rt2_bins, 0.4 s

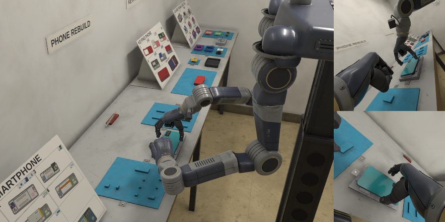R 427 -12 56, 3 -3 -100, 100 0 3, 81, tips 15 -1 124, 24 94 125, 7 94 125, -10 40 66, -21 39 59. L 410 146 92, 35 -64 -68, -32 60 -73, 0, tips 21 -44 80, 18 -48 124, 6 -43 74, -10 -40 66, -22 -39 60. Base. Camera 120 1131 849, 24 -84 -49, -96 -28 2

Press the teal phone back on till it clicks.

0 128 128 131 128 128 129 30 128 125 128 128 131 128 128 131 128 128 128 128 128 128 128 128 128 128 128 128 128 255 128 128 128 128 128 128 128 128 128 128 128 128 128 128 128 128 128 128
